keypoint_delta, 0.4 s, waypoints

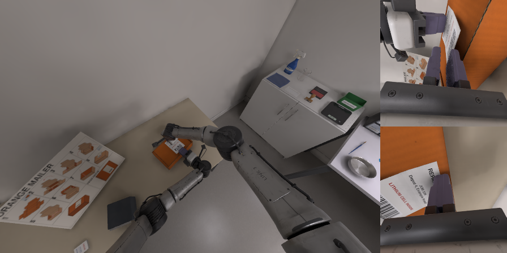R -141 764 347, -23 95 20, -71 -31 63, 0. L -50 753 259, -73 17 66, 13 99 -11, 13. Base. Head -9 60. Camera 851, 0 87 50, 100 0 0

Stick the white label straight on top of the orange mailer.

R502494498500500499500500499 L482473441501501501500501501 B500500500
